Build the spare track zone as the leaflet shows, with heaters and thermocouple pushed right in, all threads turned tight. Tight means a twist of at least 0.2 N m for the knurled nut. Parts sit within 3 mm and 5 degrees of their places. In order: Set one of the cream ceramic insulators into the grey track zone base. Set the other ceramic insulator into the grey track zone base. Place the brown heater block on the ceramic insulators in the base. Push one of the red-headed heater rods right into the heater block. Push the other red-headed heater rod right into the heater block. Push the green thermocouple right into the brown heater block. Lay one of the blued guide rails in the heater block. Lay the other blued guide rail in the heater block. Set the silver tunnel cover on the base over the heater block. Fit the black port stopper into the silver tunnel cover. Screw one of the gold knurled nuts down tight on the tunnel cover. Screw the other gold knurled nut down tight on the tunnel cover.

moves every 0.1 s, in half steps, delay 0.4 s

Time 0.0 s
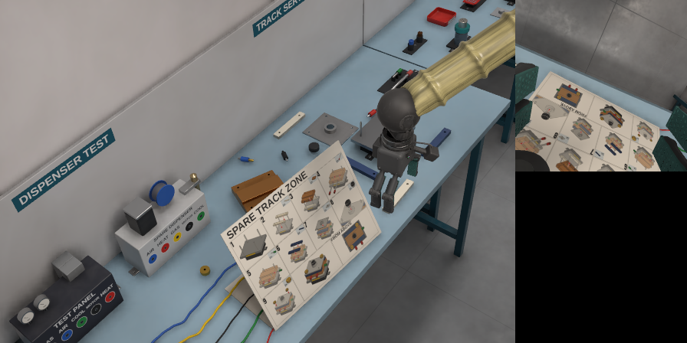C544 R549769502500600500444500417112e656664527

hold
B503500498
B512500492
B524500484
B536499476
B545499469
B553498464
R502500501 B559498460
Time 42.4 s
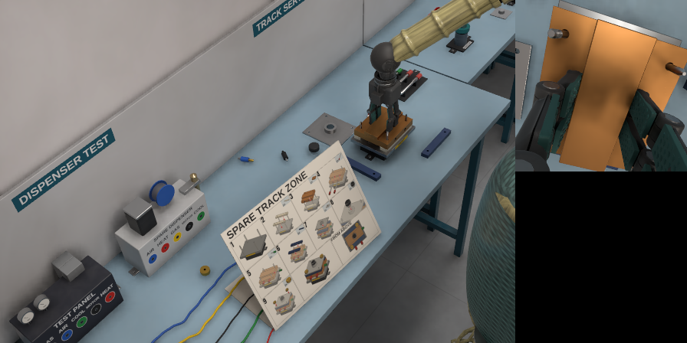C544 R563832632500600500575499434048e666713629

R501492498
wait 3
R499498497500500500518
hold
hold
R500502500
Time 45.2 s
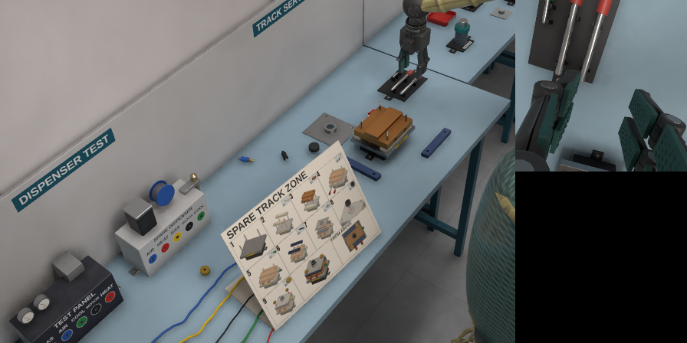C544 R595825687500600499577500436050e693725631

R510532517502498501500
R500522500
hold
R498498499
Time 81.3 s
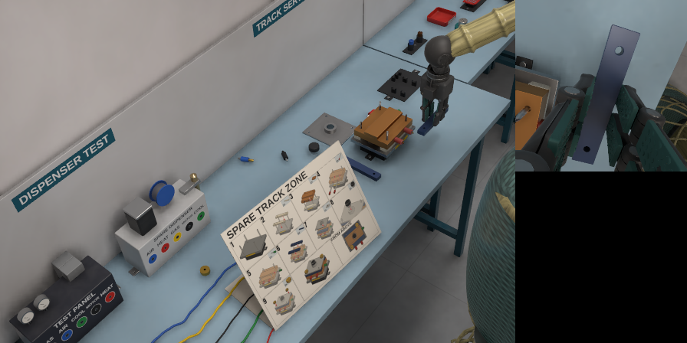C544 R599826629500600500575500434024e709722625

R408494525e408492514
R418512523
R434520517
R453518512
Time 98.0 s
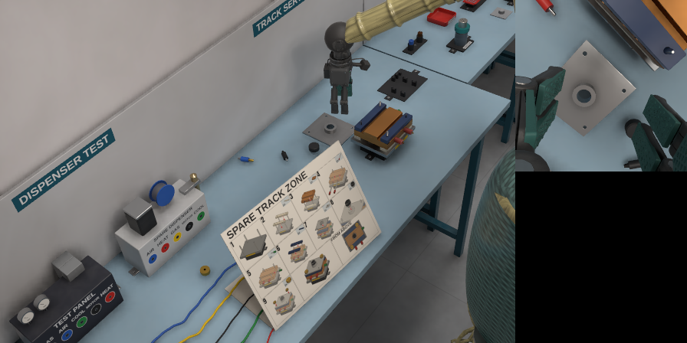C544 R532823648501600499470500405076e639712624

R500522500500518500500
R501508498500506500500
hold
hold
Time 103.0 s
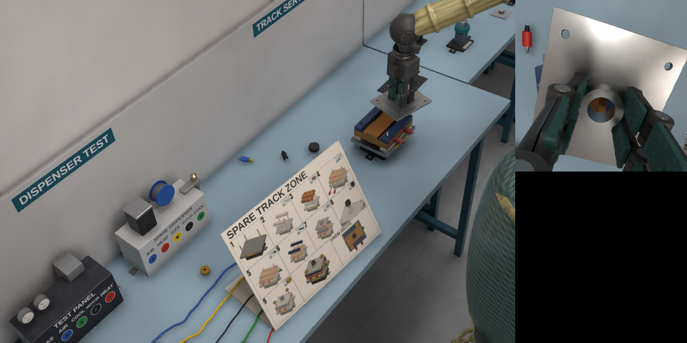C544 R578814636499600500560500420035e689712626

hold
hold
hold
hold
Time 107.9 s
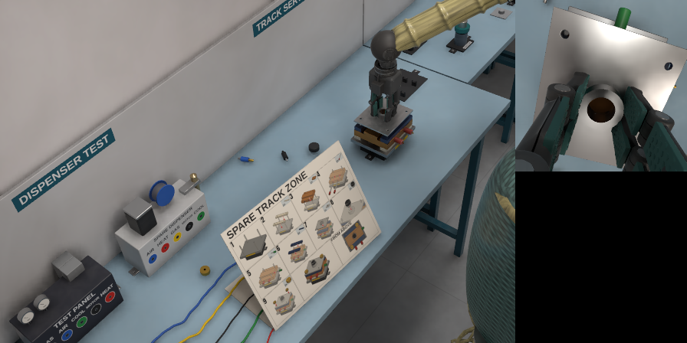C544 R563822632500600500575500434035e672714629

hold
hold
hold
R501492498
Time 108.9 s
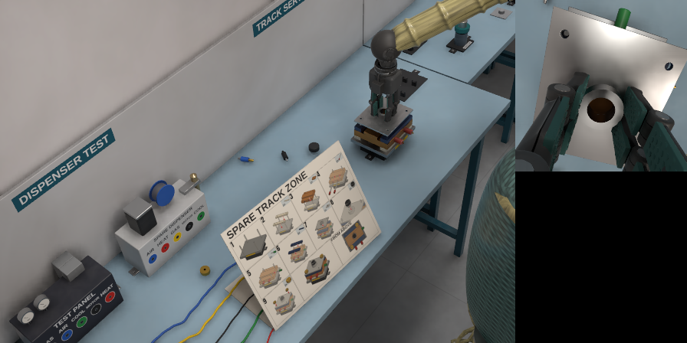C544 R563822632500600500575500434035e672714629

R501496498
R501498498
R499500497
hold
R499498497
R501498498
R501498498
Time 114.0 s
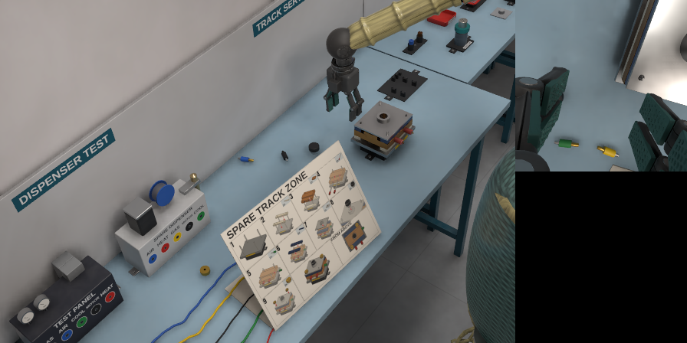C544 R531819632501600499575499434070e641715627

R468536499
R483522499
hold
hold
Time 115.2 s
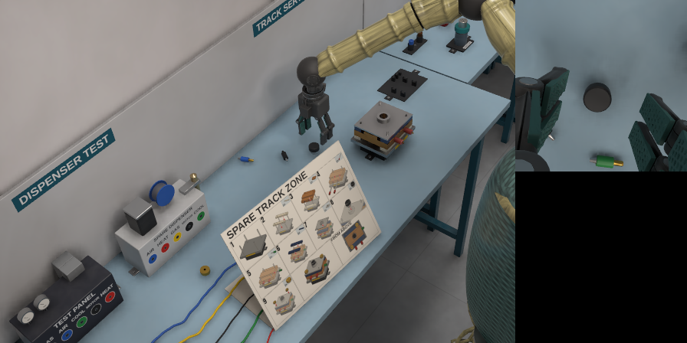C544 R511839632500600500575499434070e619729626

R501520498
hold
hold
R498498499500500500460
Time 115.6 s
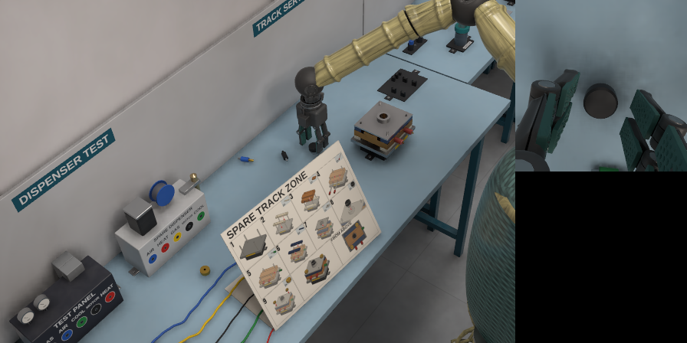C544 R509847631501600500575499434052e615733625

R498498499500500500460
R500500500500500500460
R500500500500500500468
hold
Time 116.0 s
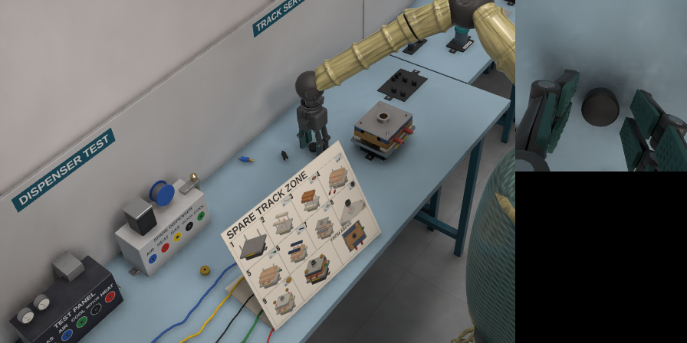C544 R510850630501600500575499434052e615735626

hold
hold
hold
R500476500
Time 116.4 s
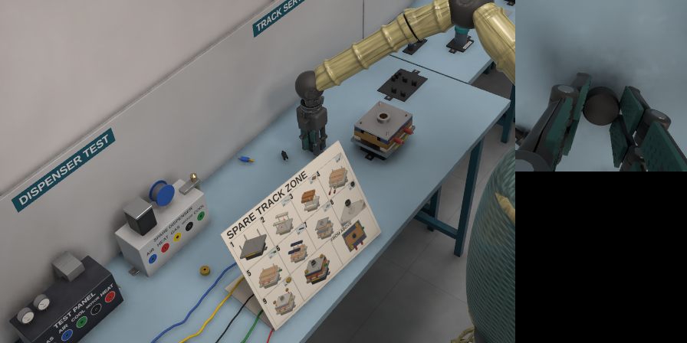C544 R509849630501600499575499434031e615735626

R504452500
R520426500e535458500
R539416500e553452504
R557412504500500500500e570444505
R571416503e582444503
R578420502e589446502
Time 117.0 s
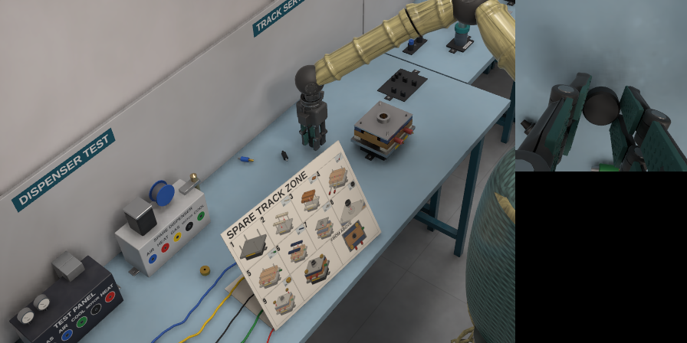C544 R510843631501600500575499434031e616732625

R584424502e593452502
R592436506e598460502
R599452504e601470503
R607474506e605480505
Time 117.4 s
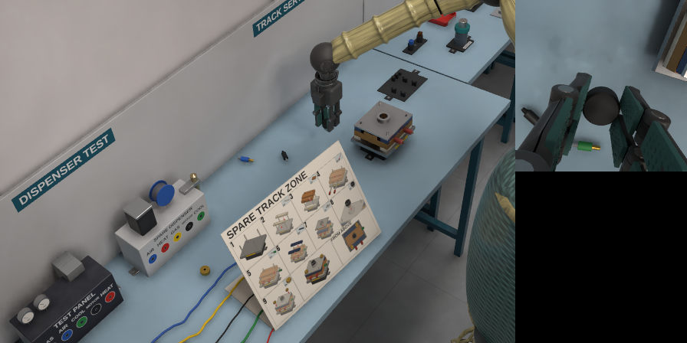C544 R523824631500600500575500434031e630720626

R609492505e605490505
R599510504e592504506
R582524503
R548532501
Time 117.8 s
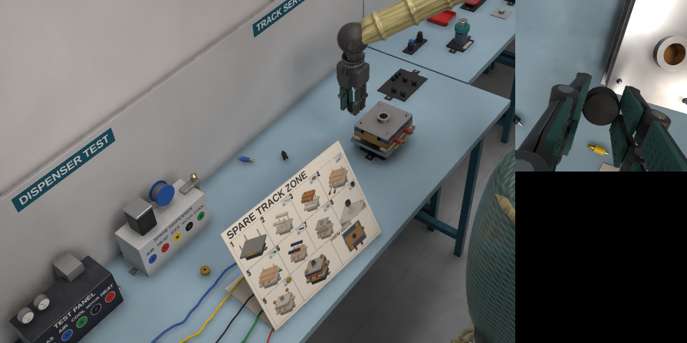C544 R543812632500600500575500434031e652711626

R517532501
R500520500
R498508499
R501500498
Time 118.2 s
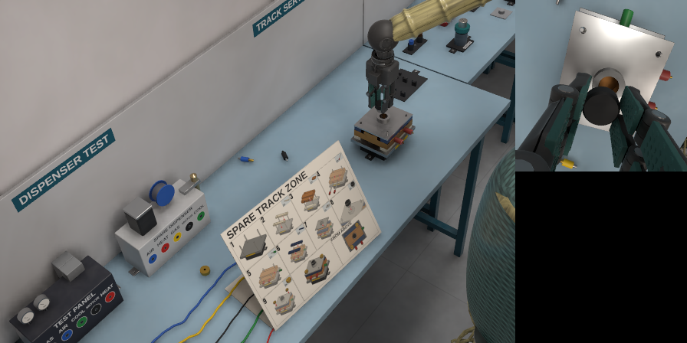C544 R562815632500600500575500434031e672711627

hold
hold
R501504498
R503508499
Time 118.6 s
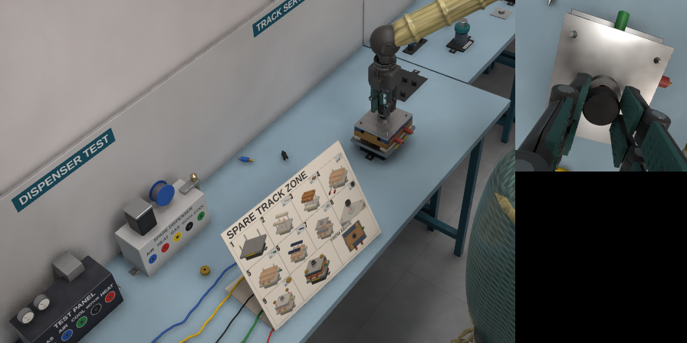C544 R563819632500600499575499434031e672712628

R503508499
R501508498
R499510497
R500510500
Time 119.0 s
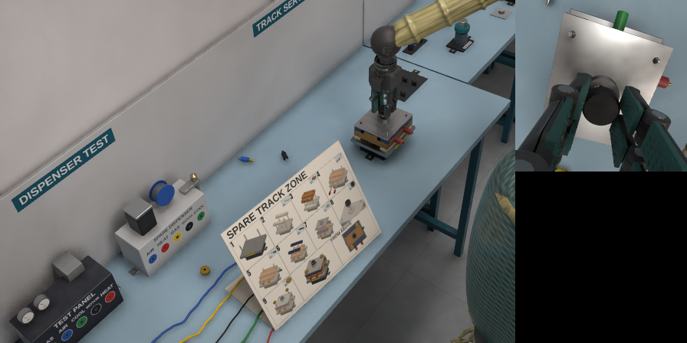C544 R563819632500600499575499434031e673712628

R500510500
R501508498
R501508498e498508504
R501508498e500508504
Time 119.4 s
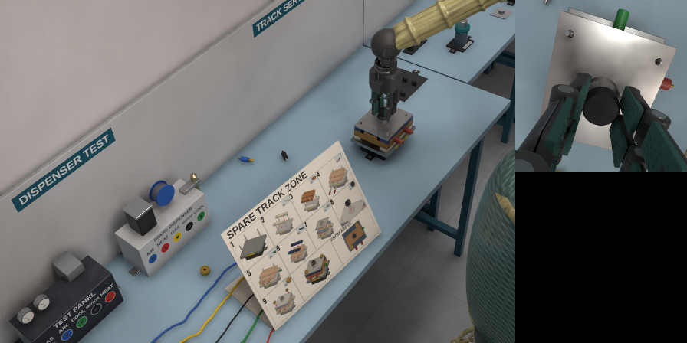C544 R563821632500600500575500434031e672713628

R500506500
hold
hold
R500502500
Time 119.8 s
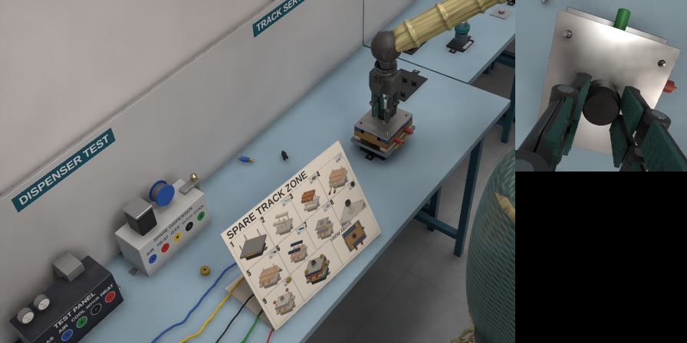C544 R563823632500600500575499434031e672714629

R500500500500500500517
hold
hold
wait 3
R499496497
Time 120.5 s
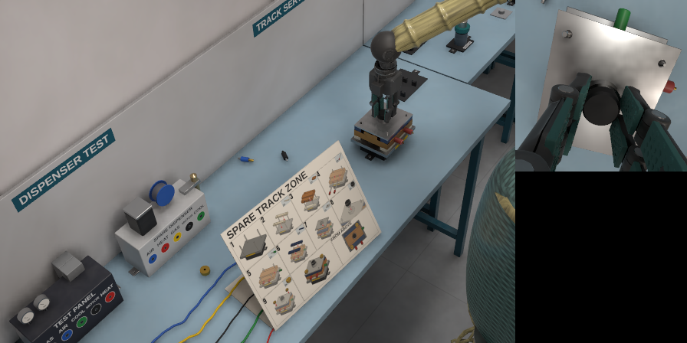C544 R563823632500600499575499434031e672714629

R499478497
R495458496500500500540
R475448487500500500540
R450452474500500500540e461480489
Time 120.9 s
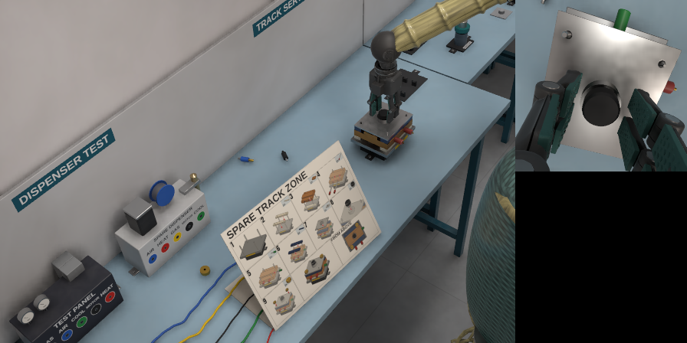C544 R564823632500600499575499434048e672714629

R423478462501500498527e430486491
R409504453e407494492
R404516451500500500500e399500490
R406514452e403502488
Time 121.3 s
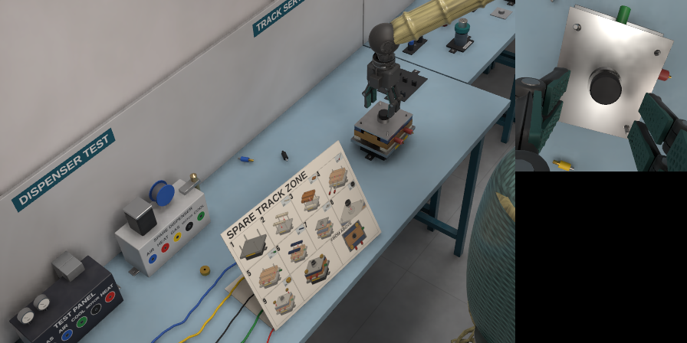C544 R560815630500600499575500434081e671711627

R404514449e402506485
R404516449e403510481
R407516448e407512478
R408516446e408512475
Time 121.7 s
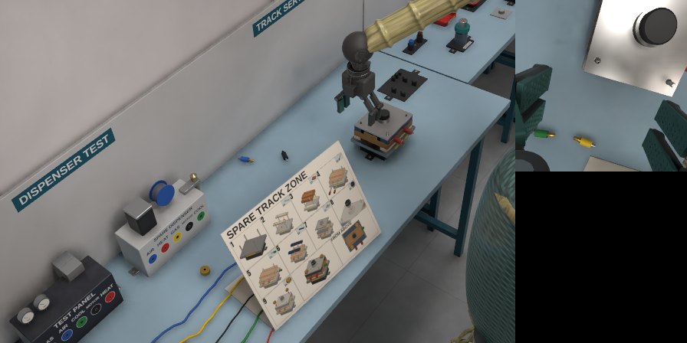C544 R541815621501600500575499434095e653709625

R411514443e410512471
R413514440e413516470
R414516438e414518466
R416516437e416518463
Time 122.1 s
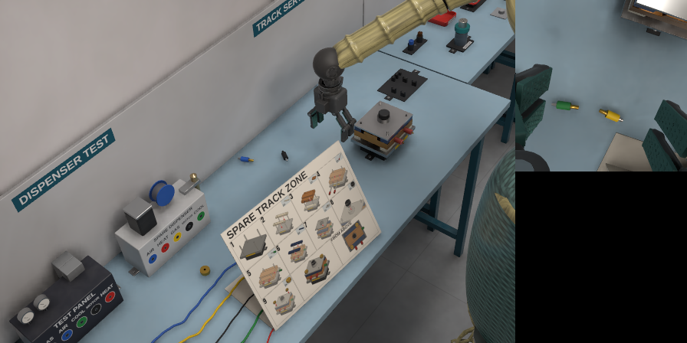C544 R520818610501600500575499434096e631711621

R417516430e417520459
R420514429e421520456
R423516427e424520453
R424514425e425522452
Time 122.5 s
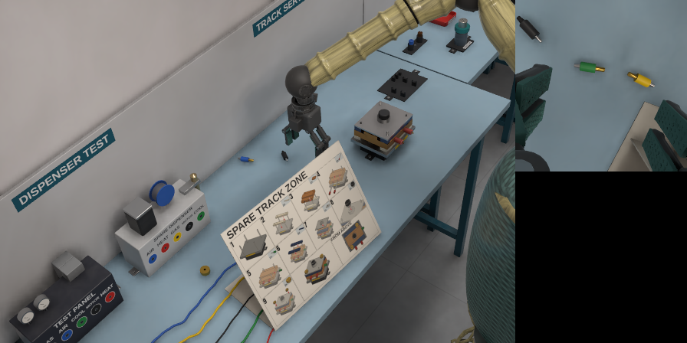C544 R501822597501600500575499434095e611714614

R429514423
R431516419499500502500
R433516420e435524445
R433514418e436528443
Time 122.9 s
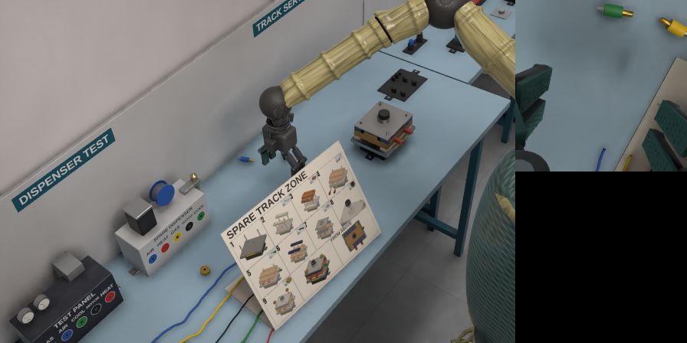C544 R484825582501600500575499434096e593719605

R433516418e437530439
R433514418e439532436
R439514425e446530439
R448512435e454530447
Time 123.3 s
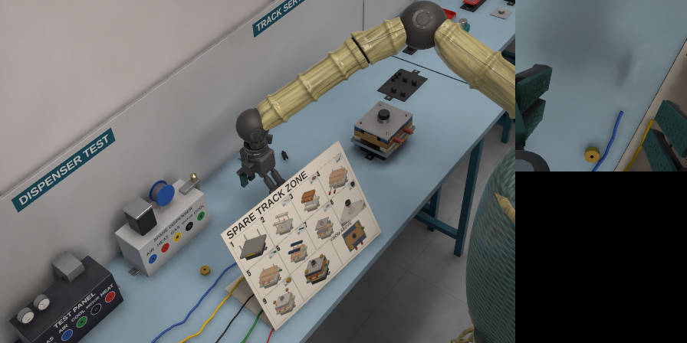C544 R468828565501600500575499434095e577724593

R462508453
R476506470
R490502487
R497500497
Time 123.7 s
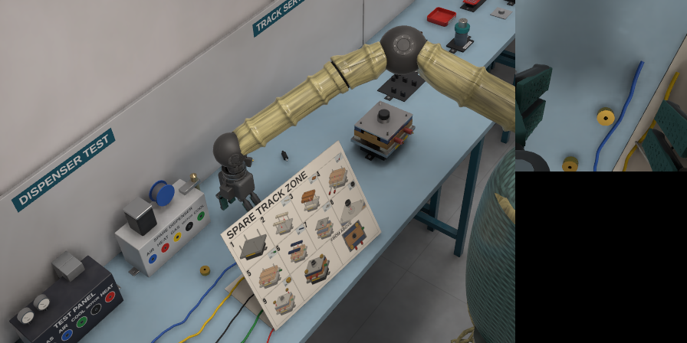C544 R456831550501600500575499434095e564731579

hold
hold
hold
hold
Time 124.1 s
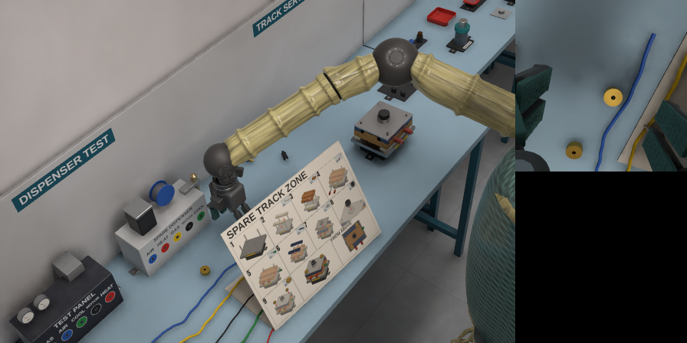C544 R450832543501600500575499434096e559735573

hold
R502500501
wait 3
R504516491500500500460
R506536481500500500460
R508554473500500500460
R506560472500500500463
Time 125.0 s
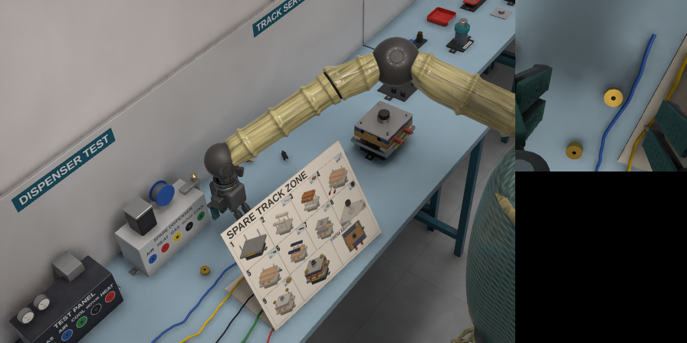C544 R450832543500600500575500434096e559734573

R506556476e487530494
R505546485
R502536495
R501528498
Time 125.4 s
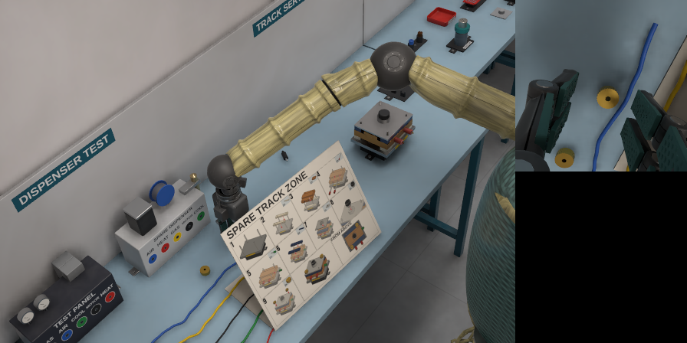C544 R451841539500600500575500434049e557737572

R500516500
hold
hold
R500500500500500500460
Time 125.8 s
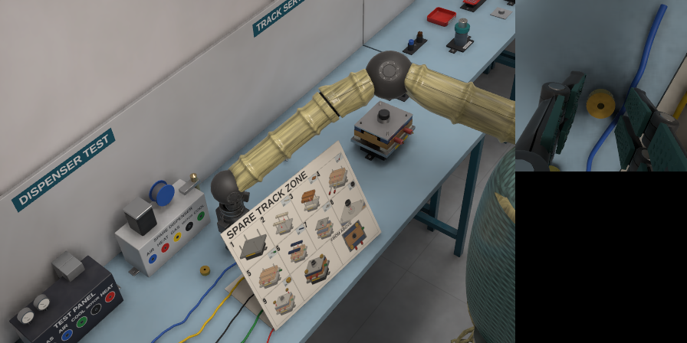C544 R452851536500600500575499434042e555742571

R500500500500500500460
R500500500500500500460
hold
hold
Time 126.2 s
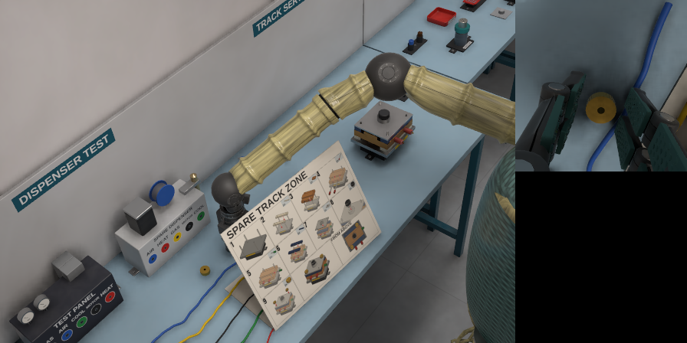C544 R452852536500600500575500434042e555743570

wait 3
R502476501
R505454504500498500500
R519440526500492500500e525462527
R535442548500486500500e539462550
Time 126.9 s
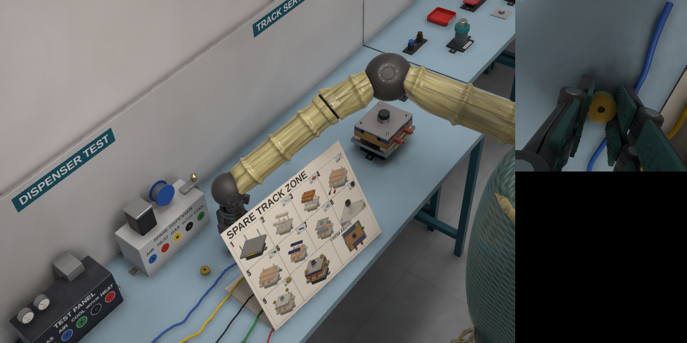C544 R452852536500600500575499434022e555743570

R549454572500480500500e551462567
R557468584500476500500e558466572
R560476586501476498500e562476573
R561476588501474498500
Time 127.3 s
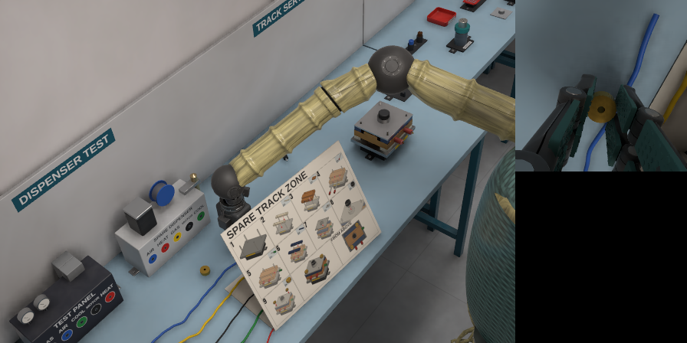C544 R453844538500600500577500436022e557738573

R561476588499474497500
R563474589501474498500
R562476587500476500500e570486564
R563476585500476500500e574492566
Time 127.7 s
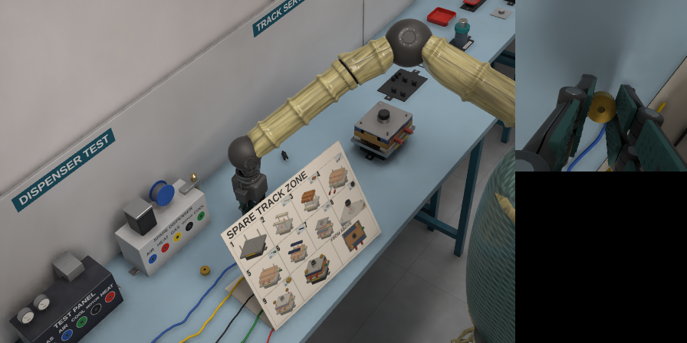C544 R465836555500600500586501449022e570730588

R566476584501474498500e576490560
R568474583501474498500e579488555
R570474579501474498500e580490551
R571474577500474500500e582490547
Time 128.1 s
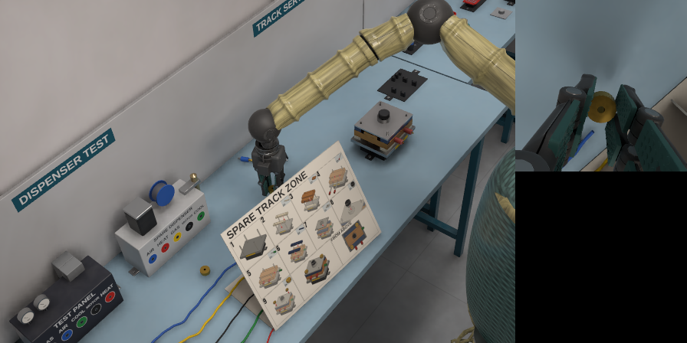C544 R479831574500600500594500467022e585726602

R573474576500474500500e585490546
R577476573499476497500e586494543
R578474572501476498500e588494539
R580474571501474498500e589496535
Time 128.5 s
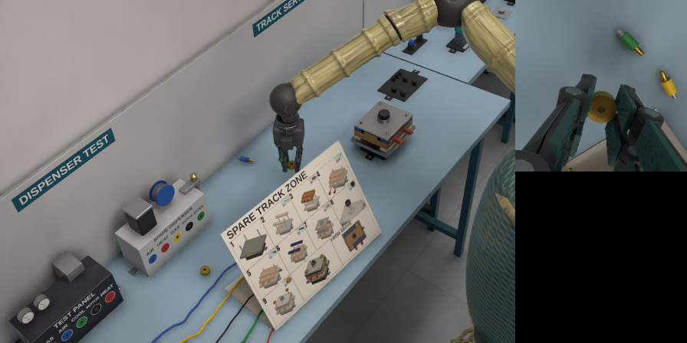C544 R494826591500600500599500486022e603724614

R582474567501474498500e593496532
R583476565500474500500e594500529
R585476564500474500500e596500525
R587474560499476497500e596502521
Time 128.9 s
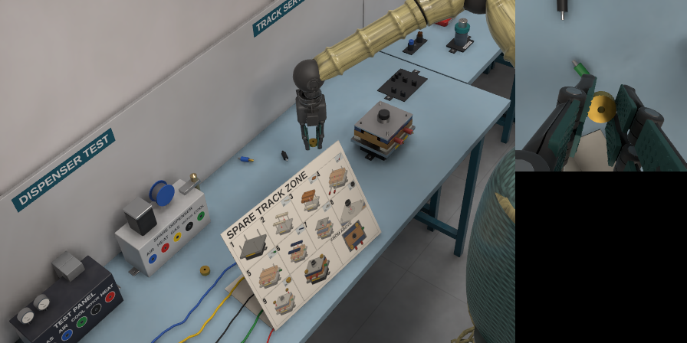C544 R510821607500600500600500505022e622722624

R587474560501476498500e595504518
R588476559501474498500e595504513
R590476559501474498500e596506510
R590476559501474498500e595512507
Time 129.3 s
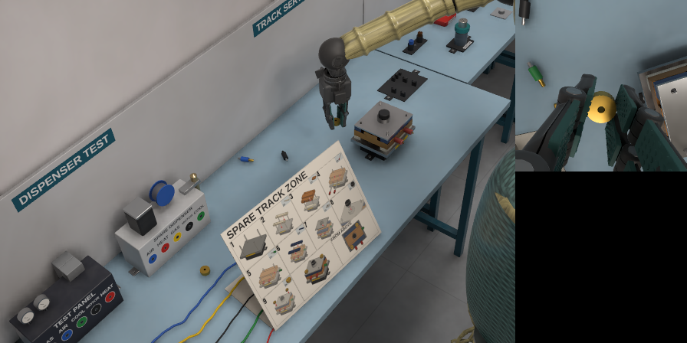C544 R529815622499600500597501525022e643722630

R588484559500474500500e592516506
R582498556499472497500e583524506
R559530539501472498500
R532558523501474498500
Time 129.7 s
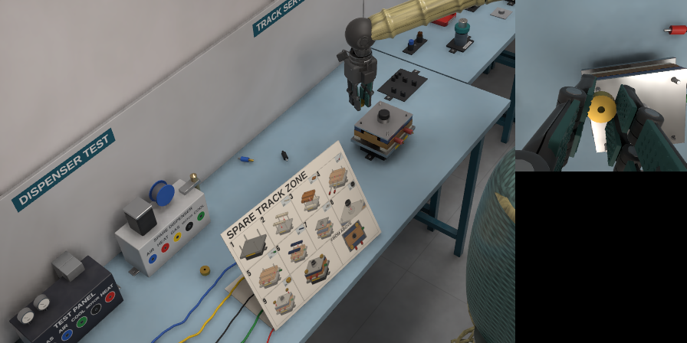C544 R548810634500600500590500543022e664723633

R509558509501482498500
R502540501500490500500
R499518497
hold
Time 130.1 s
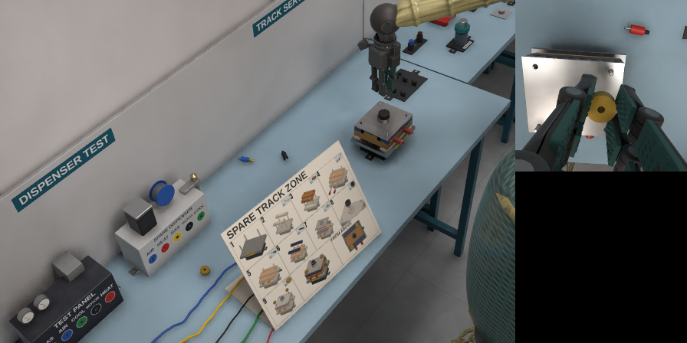C544 R564809645500600500581500558022e682728635

hold
hold
hold
hold
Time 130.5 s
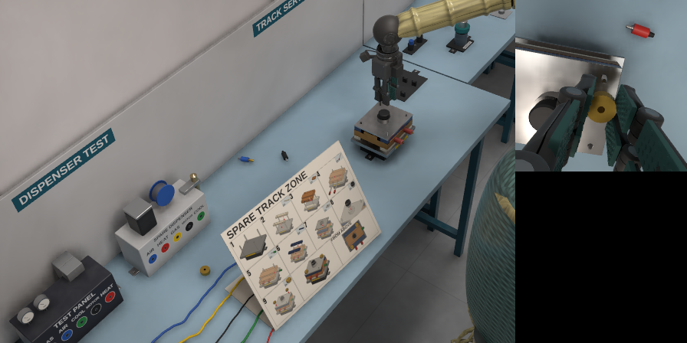C544 R567820647500600500574500568022e682732636

hold
R499498497
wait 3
R490504507500498500500
R483508514
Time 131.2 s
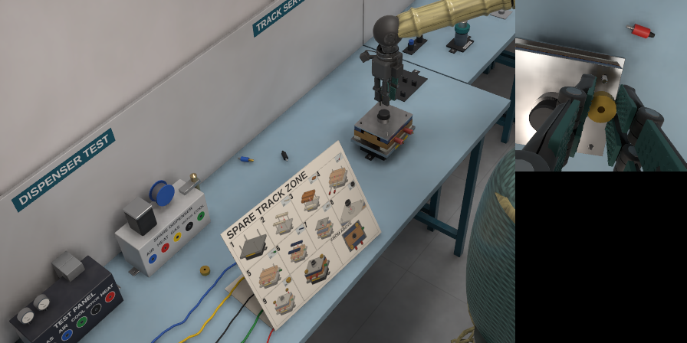C544 R567820646500600500574500567022e682732636

R481508513
R485506509
R494504504500500500500
R499500502
hold
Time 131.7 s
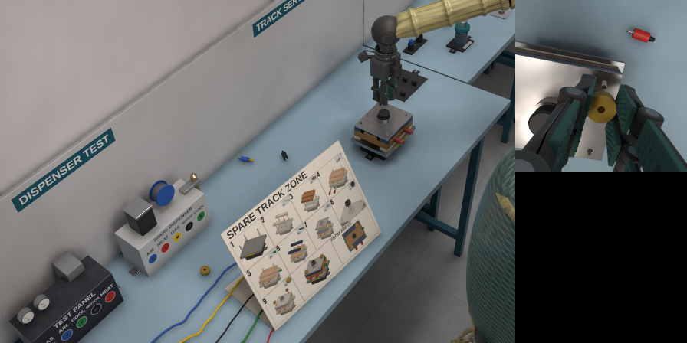C544 R565821648500600500573500568022e680732636

hold
hold
R498502499e501508503
R498506499
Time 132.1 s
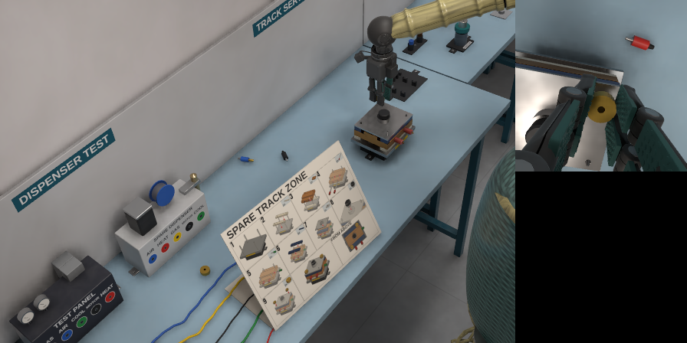C544 R563822649500600499573500568022e678732636

R500510500
R500510500
R499498497
hold
hold
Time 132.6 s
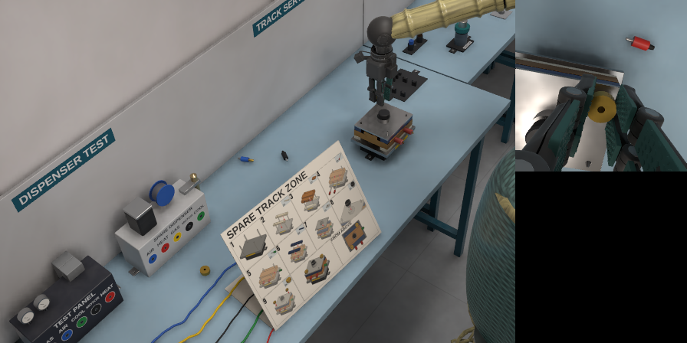C544 R563823650500600500573500568022e678733637

hold
hold
hold
R500496500
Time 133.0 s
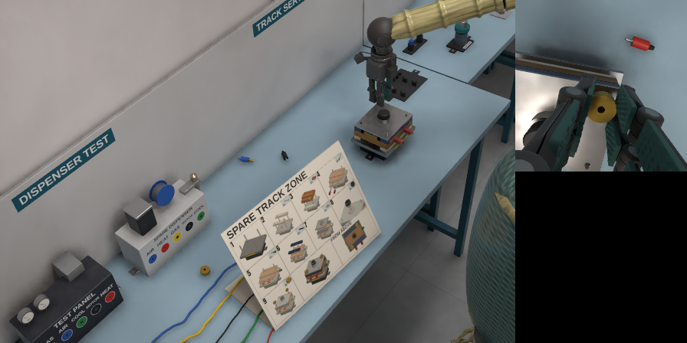C544 R563823650500600500573500568022e678733637

R500494500
hold
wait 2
R500500500
hold
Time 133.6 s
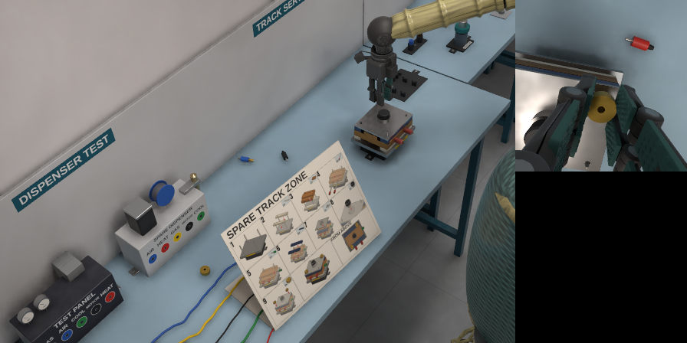C544 R563823650500600500573500568022e678733637

R500502500
R501504498
hold
R498502499
R498502499
R500504500
R501504498
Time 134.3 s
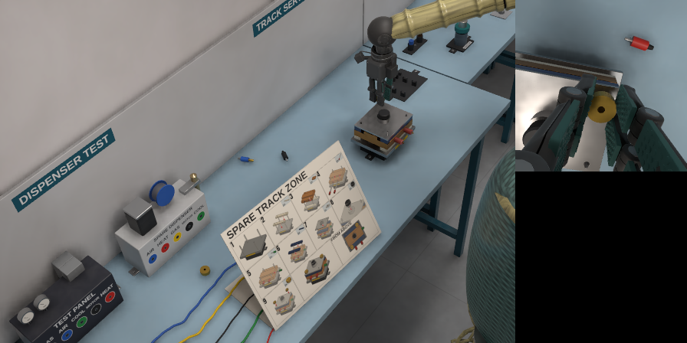C544 R563823650500600499573500568022e678733637

hold
hold
R498500499
hold
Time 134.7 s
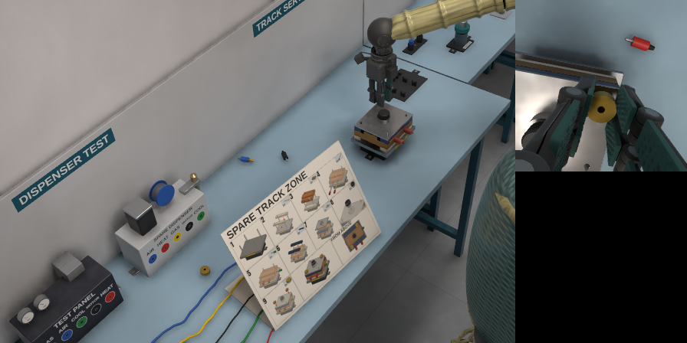C544 R563824650500600500573500568022e678734637

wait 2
R501500498
R501504498
R500508500
R498508499
R500506500
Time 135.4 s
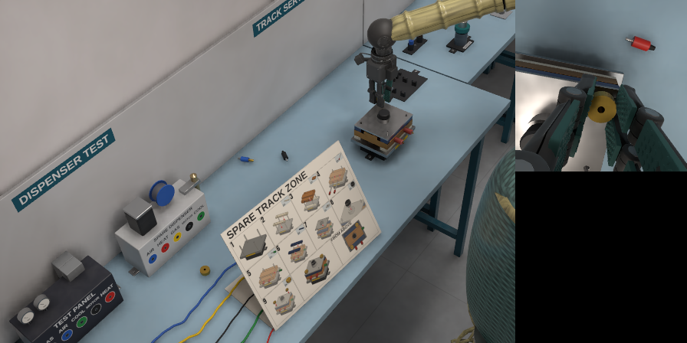C544 R563824650500600500573500568022e678734637

hold
R500500500
hold
hold
hold
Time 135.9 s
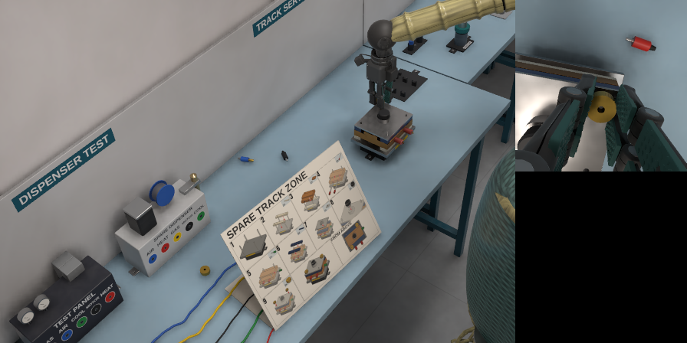C544 R563825650500600500573500568022e677734637

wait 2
R500500500500544500500
R500500500500590500500e492482494
R500500500500606500500
R500500500500608500500e490478493
